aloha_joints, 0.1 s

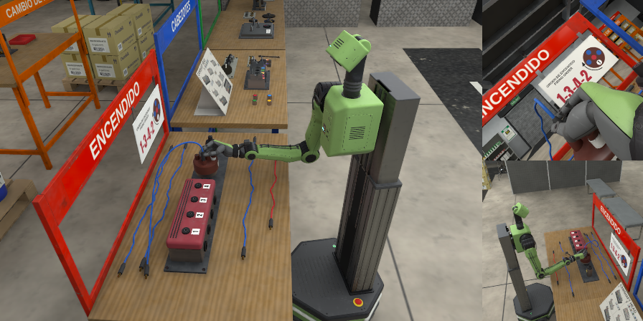R joints 2 11 102 -7 89, 608 -190 178, 80 60 -3, 59 -77 25, 8, tips 22 37 124, 23 60 128, 6 58 127, -12 52 122. Torso joints 692. Base. Camera 589 1205 1149, -8 -80 -59, -99 13 -3
[0.041, 0.193, 1.776, -0.119, 1.545, 0.08, 0.022, 0.037, 0.124, 0.023, 0.060, 0.128, 0.006, 0.058, 0.127, -0.012, 0.052, 0.122, 0.692, 0.000, 0.000, 0.000]

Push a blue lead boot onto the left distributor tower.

[0.039, 0.191, 1.774, -0.139, 1.554, 0.00, 0.021, 0.076, 0.102, 0.018, 0.028, 0.113, 0.005, 0.042, 0.119, -0.011, 0.046, 0.119, 0.691, 0.000, 0.000, 0.000]
